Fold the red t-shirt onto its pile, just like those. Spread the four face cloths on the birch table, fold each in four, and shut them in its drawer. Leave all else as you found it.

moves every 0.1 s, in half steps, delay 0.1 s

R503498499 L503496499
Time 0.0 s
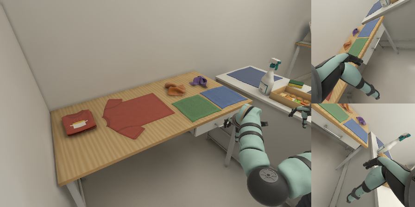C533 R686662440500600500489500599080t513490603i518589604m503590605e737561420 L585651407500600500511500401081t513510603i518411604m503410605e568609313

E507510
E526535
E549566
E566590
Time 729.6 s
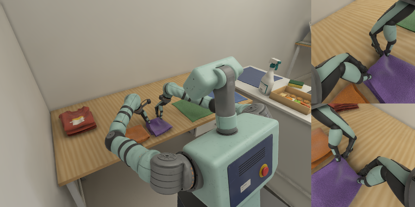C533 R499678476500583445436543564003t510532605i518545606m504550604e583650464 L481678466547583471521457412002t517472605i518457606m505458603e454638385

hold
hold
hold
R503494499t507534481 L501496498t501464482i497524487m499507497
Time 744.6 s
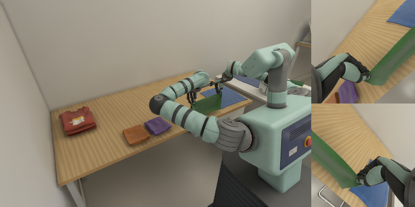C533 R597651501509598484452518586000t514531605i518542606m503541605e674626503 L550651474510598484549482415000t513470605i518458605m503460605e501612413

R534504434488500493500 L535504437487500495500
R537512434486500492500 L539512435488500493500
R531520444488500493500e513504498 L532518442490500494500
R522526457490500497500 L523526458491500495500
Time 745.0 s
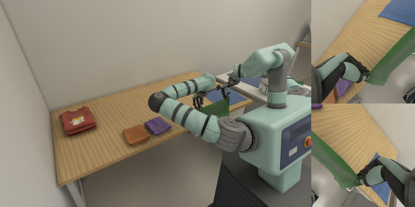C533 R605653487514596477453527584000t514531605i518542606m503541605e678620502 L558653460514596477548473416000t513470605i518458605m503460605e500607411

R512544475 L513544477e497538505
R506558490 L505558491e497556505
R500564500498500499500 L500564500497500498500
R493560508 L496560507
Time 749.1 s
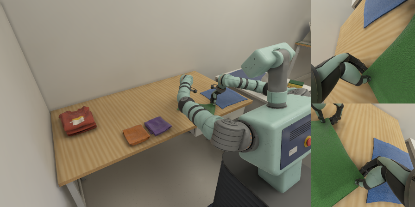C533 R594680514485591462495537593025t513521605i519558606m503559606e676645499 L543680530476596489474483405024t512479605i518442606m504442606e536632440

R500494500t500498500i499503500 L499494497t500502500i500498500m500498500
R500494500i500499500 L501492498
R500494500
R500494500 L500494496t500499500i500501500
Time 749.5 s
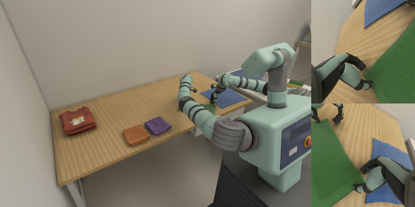C533 R595679514485591462495537593041t513512605i517566606m503566605e676644499 L544679531476596489474483405042t513488604i518434605m504434605e537632441

L500494496
hold
hold
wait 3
L499496493
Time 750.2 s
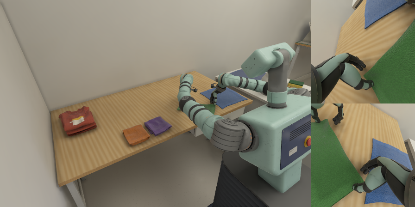C533 R595679515485591462495537593040t513513605i518566605m503566605e676644499 L544679531476596489474483405040t513487604i518434605m504434605e537631441

hold
hold
hold
R499478497 L501478494
R499460497 L501462494
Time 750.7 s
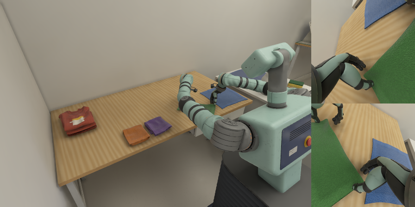C533 R595679515485591462495537593040t513513605i518566605m503566605e676644499 L544679531476596489474483405040t513487604i518434605m504434605e537632441

R498458499 L502460492
R498464499 L503466490
R497474501 L501474489
R496480503500498500500 L500480488501498498500
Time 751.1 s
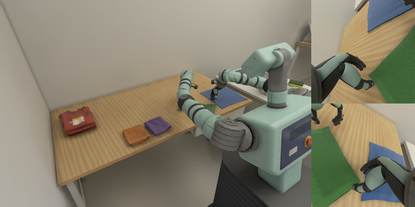C533 R595671515485591462495537593040t513513605i518566605m503566605e675639500 L544671530476596489474483405040t513487604i518434605m504434605e535629441

R496484503503494499500 L502484485499494497500
R495484504504492500500 L503484481500492496500
R494484503506490501500 L503484479501490494500
R492484502506488501500e489512499 L502486476501488494500
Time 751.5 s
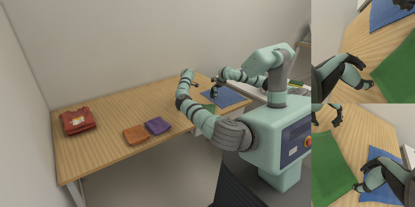C533 R594668516486592463491536593040t513513605i518566605m503566605e674637501 L544668528478597489478484404040t513487604i518434605m504434605e531628439

R491484504508486502500 L501486473502484492500
R490488506510482503500 L501486469503480490500
R489488508510480503500 L502488464504478489500
R489488508511478504500 L503488461503476486500
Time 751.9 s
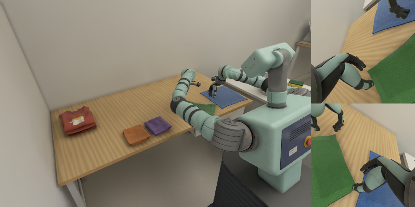C533 R592666518489594467480530593040t513513605i518566605m503566605e673639501 L545666522485598488489487402040t513487604i518434605m504434605e525629435

R487490507513476505500 L503490458504472484500
R487492507513472505500 L503492458506470485500
R488492509514470508500 L502492455508470486500
R488494509513472510500 L503492454509470484500
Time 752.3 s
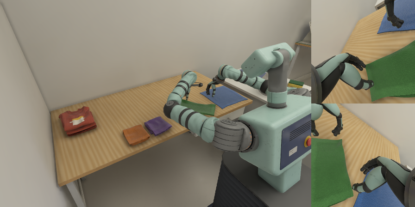C533 R589664521491596474461521590040t513513605i518566605m503566605e672642500 L546664514498600491508491401040t513487604i518434605m504434605e516631429

R489494508513472510500 L503494454510468485500
R489494508513470510500 L503496454510468487500
R488494509510472510500 L504496456510470487500
R489496508510474510500e493526492 L503496458511472488500
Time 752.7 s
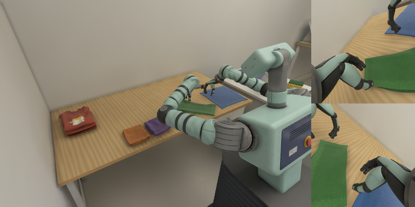C533 R586663524489598482438508578040t513513605i518566605m503566605e673648498 L547663503511599502534498406040t513487604i518434605m504434605e506633419

R490496506509476509500e493526492 L503498463510476490500
R493498505507478508500 L502498467507480492500
L502496480505488496500
R500498500
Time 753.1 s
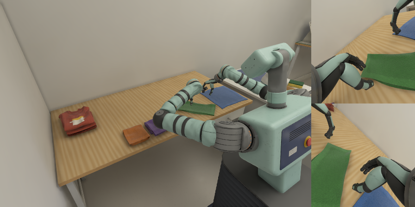C533 R584663526486598485426499567040t513513605i518566605m503566605e672651497 L548663497517598511549501413040t513487604i518434605m504434605e503635415

R501496498502500501500
hold
R501496498500500500500
hold
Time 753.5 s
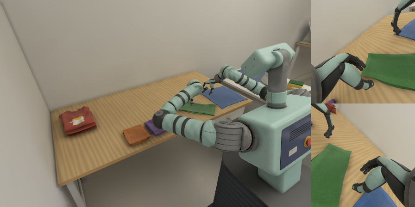C533 R584663526485598486425498567040t513513605i518566605m503566605e673651497 L548663496517598512550502414040t513487604i518434605m504434605e503635415

hold
R499498497
hold
L500498500
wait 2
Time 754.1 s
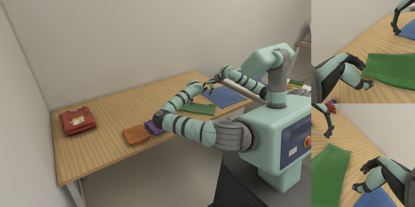C533 R584663526485598486425498567040t513513605i518566605m503566605e672651497 L548663496517598512550502414040t513487604i518434605m504434605e503635415

hold
R497498496500494500500t500499500i500501500 L505498498500496500500t500501500i500499500m500499500
R492500493499488502500 L510500499500492500500
R488502493499486502500 L513502498502490501500
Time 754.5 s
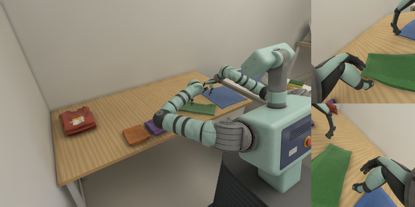C533 R583664526486598485423498564041t513513605i518566605m503566605e672652497 L548664496517598512552502415041t513487604i518434605m504434605e504635416

R488502493499484502500 L513502498503488499500
R486502492499482502500 L514502499503486499500
R484504491499480502500 L516504500503484499500
R484504491499478502500 L517504498501484498500
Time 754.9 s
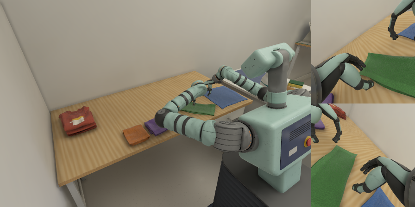C533 R580665524487598482416498554041t513512605i518566605m503566605e670652496 L551665497516597516560503420042t513488604i518434605m504433605e506635418

R484504491501478503500 L517504498501484498500
R483504490500478504500 L517504498503484499500
R482504492498476503500 L517506498502482501500
R482504492499476502500 L519506499502482501500
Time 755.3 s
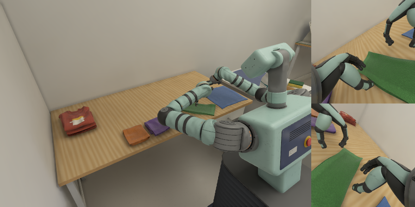C533 R576667523488597479408496538041t513512605i518566605m503566605e666654496 L555667497515597519570503429042t513488604i518434605m504433605e509635422

R483504490499478502500 L519504499503484499500
R483504490497480501500 L516502500503484499500
R484502491499480502500 L514502499503486499500
R486502492499480502500 L515504497502486501500
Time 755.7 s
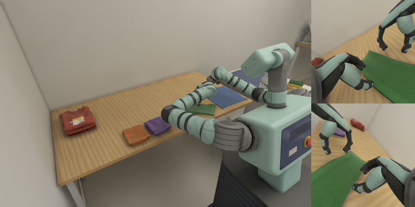C533 R572668521491597476402496521041t513512605i518566605m503566605e660653496 L559668498512597522579504438042t513488604i518434605m504433605e514635426

R488502493499482502500 L515504497502488501500
R489502491499486502500 L512502500503490499500
R490502492500488500500 L510500499501490498500
L504498497500494500500
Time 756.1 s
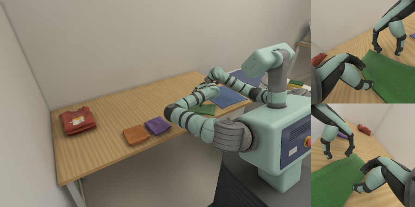C533 R569670520493596474401495509041t513512605i518566605m503566605e655653496 L562670498510596525584505446042t513488604i518434605m504433605e517635429

hold
L502496497
hold
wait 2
R499504497 L499506497
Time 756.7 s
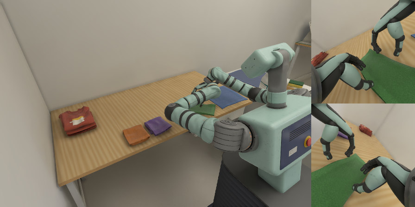C533 R569670520493596474400495507041t513512605i518566605m503566605e654652496 L562670498510596525585505447042t513488604i518434605m504433605e518635430

R499512497 L499514497
R499518497 L501516498
R499520497 L501518498
R502520497 L501522498
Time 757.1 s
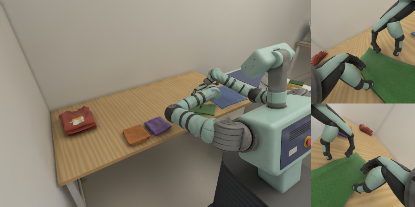C533 R569674520493596474400495507041t513512605i518566605m503566605e654655495 L562673498510596525585505447042t513488604i518434605m504433605e518638429

R500520496 L501522498
R499518497500500500500 L500518500
R499514497 L499514497
R499506497
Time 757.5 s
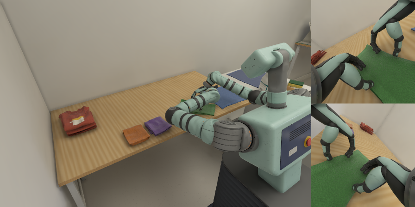C533 R569678520493596474400495507041t513512605i518566605m503566605e654656494 L562678498510596525585505447042t513488604i518434605m504433605e519640429

hold
L501496498
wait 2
R502500497 L501498498
R500502496 L501500498
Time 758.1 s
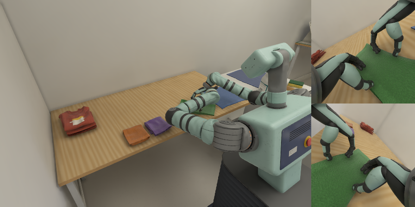C533 R569679520493596474400495507041t513512605i518566605m503566605e654657493 L562679498510596525585505447042t513488604i518434605m504433605e519641429

R500502496 L501502498
R500502496
R500502496 L501500498
R500504496 L501502498
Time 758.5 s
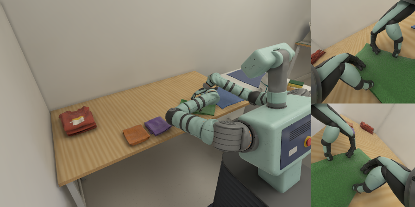C533 R569681519493596474400495507041t513512605i518566605m503566605e654658493 L562680498510596525585505447042t513488604i518434605m504433605e519642429

R500504496m500501501 L501502498
R500504496 L501502498
R500504496 L500502500
hold
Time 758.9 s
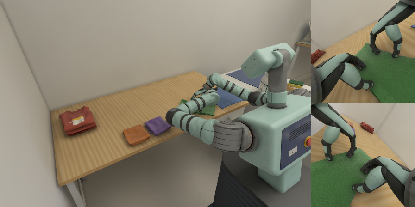C533 R568681519493596474400495507041t512512605i518566605m503566605e654658493 L562681499510596525585505447042t513488604i518434605m504433605e519642429

Rm500502501 L501500498
R499504497 Lm499500501
Rt501499499
hold
Rm500503501 L500500500
hold
R502504497t500502501i500497500m500499501 Lt500497500i500503500m500503500
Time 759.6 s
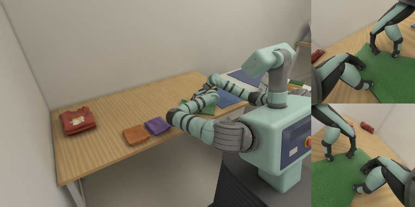C533 R568682519493596474400495507041t513512604i518566605m503565605e654658493 L562681499510596525585505447042t512488604i518434605m503434605e519642429

Rt500505501i500495500m500496500 Lt500495500i500505500m500505500
Rm500495500 L501502498
Rt500505500i500495500m500495500 Lt500495500i500505500m500505500
Rt500505500i500495500m500495500 Li500504500m500505500
Ri500495500m500495500 Lt500496500i500504500m500505500
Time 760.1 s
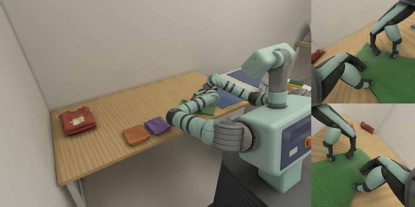C533 R568682519493596474400495507034t513515605i518562605m503562605e654658493 L562681499510596525585505447034t513484604i518438605m503437605e520642429

Rt499504500i500495500 Lt500496500i500504500m500505500
Rt499505500i500495500m500495500 Lt500496500i500504500m500505500
Rt499505500i500494500 Lt500496500i500504500m500505500
R501506498t499505500i500494500m500496500 Lt499495500i500505500m500505500
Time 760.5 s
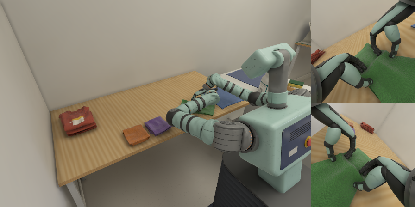C533 R568682519493596474400495507026t513518605i518556606m504559605e654658493 L562681499510596525585505447027t513482605i518443605m503441605e520642429

Rt499506500i500494500m500495501 L501504498i500505500m500505500
R501504498t499506499i500493499m500496500 Lt499495500i500505500m500505500
Rt499507499i500493499m499500500 L501502498t500494500i500505500m500505500
Rt499507499i500493499m500501499 Li500505500m500505500
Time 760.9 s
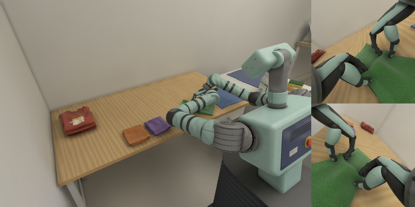C533 R568681518493596474400495507018t513522605i518550606m504556606e654658493 L562681499510596525585505447019t513479605i518448605m503446605e520642429

Rt499502500m500501500 Lt500494500i500506500m500505500
Ri500494500 Lt499493500i500506500m500505500
Ri500494499 Lt499493499i500507499m500505500
R501506498i500493498 Lt499492499i500508499m500505500
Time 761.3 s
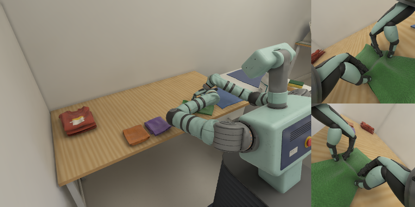C533 R568682518493596474400495507016t514523605i518546606m504556605e654658493 L562681499510596525585505447011t514474605i518453606m503450605e520642429

Rt499504499i500497499 Li500508498m500500499
Rt500517495i498490496m500497499 Lt499496499i500505499m500501500
Rt502529488i497482491m500492497 Lt501482494i498511496m500507498
Rt504536482i497477487m500489496 Lt502470487i497519491m500511496
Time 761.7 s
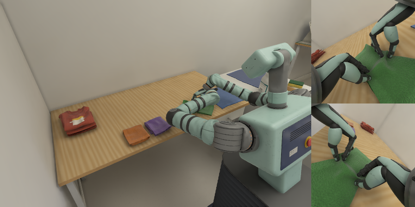C533 R568682518493596474400495507013t514524605i518544606m504556605e654658493 L562681499510596525585505447007t514473606i519456606m504451605e520642429

R502504501t504532484 Lt504462479i496524486m501514493
Ri497477487 L501502498t504463480i497524486
R501504498t503531484
R501506498t503531483i497476486m500495498 Lm498510495
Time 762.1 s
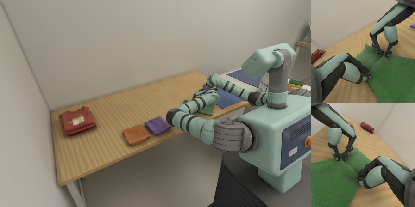C533 R568682518493596474400495507003t514530604i518543605m504549602e654659492 L562681499510596525585505447001t514470605i518457606m506456604e520642429

Rt503532483i497475486m500494498 Lm497509495
hold
L498504499
Ri496475486m500494498
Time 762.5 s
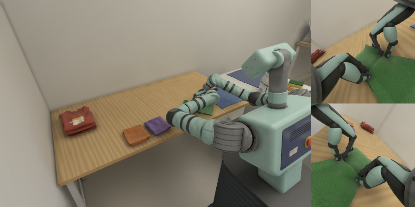C533 R568682518493596474400495507003t514530604i518543606m503549603e654659492 L562681499510596525585505447001t514470605i518457606m505456604e520642429

Rt504533483 Lm499510495
Ri496474485m501493497
Rt504534482
hold
hold
L499504497
R501504498
hold
R501506498
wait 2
R501490498 L499490497
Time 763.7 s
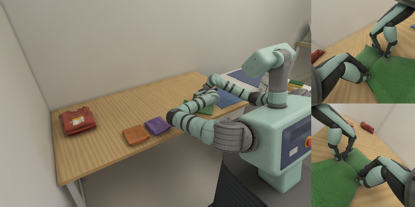C533 R568682518493596474400495507002t514530604i519543606m504548603e654659492 L562681499510596525585505447001t514470605i518457606m504456604e520643429

R501474498 L499474497
R502464497 L502462497501502498500
R503456495501500498500 L503456495
R504454493 L502454492i497525486
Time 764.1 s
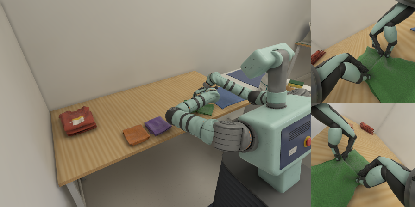C533 R568678519493596474400495507002t514530604i519543606m504547603e655657494 L562677499511596525584504447001t514470605i518457606m504456604e519640429

R501454494499500497500 L501456494498500499500
R499456493 L499458493
R500456488499502497500 L497456489499502497500
R496454477497508496500 L491454479498508495500
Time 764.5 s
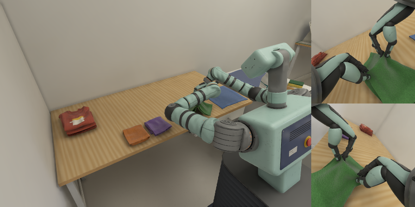C533 R569668517495596474400497507002t514530604i519543606m504547603e654651496 L562668498511596524584504446001t514470605i518457606m504456604e518634430

R492454466497514494500 L481454469497514494500
R487456454498518492500 L472456459497518494500
R482456446497520494500 L466458454497522494500
R479464443495522493500 L464464450496524491500
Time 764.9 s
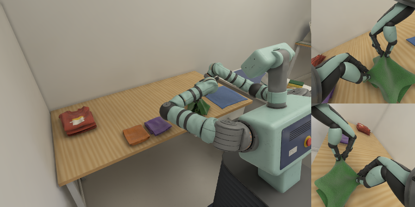C533 R567658511497596473402502517002t514530604i519543606m504547603e655646498 L559658492518596522579499438001t514470605i518457606m504457604e510630424

R478472440495524493500 L462474449495522493500
R476482441497522494500 L460484448494520494500i497525486
R472490443496518495500e469492494 L459490450494518494500
R465492439496516495500e461494492 L453492449496518495500
